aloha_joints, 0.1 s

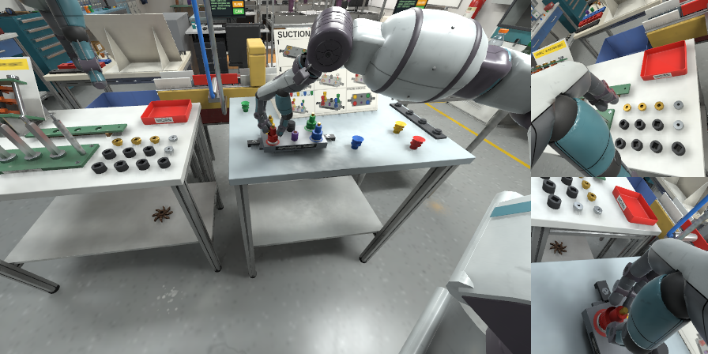R joints 111 86 -66 127 77 -66 29, 621 -384 79, 0 -2 -100, 97 24 -1, 23, tips 21 36 153, 34 79 155, 9 80 154. L joints 138 24 -74 99 68 -98 70, 768 -45 265, 0 0 -100, -100 0 0, 119, tips 22 14 152, 30 -130 154, 6 -130 154. Torso joints 290. Base. Camera 239 -51 381, 55 -44 -71, -62 -78 0
[2.401, 0.425, -1.292, 1.727, 1.188, -1.710, 1.219, 1.00, 0.022, 0.014, 0.152, 0.030, -0.130, 0.154, 0.006, -0.130, 0.154, 1.944, 1.508, -1.149, 2.221, 1.343, -1.159, 0.513, 0.19, 0.021, 0.036, 0.153, 0.034, 0.079, 0.155, 0.009, 0.080, 0.154, 0.290, 0.000, 0.000, 0.000]

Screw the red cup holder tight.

[2.401, 0.424, -1.292, 1.726, 1.188, -1.711, 1.218, 1.00, 0.022, 0.014, 0.152, 0.030, -0.130, 0.154, 0.006, -0.130, 0.154, 1.918, 1.510, -1.131, 2.116, 1.637, -1.075, -0.002, 0.20, 0.021, 0.036, 0.153, 0.034, 0.079, 0.155, 0.009, 0.080, 0.154, 0.290, 0.000, 0.000, 0.000]
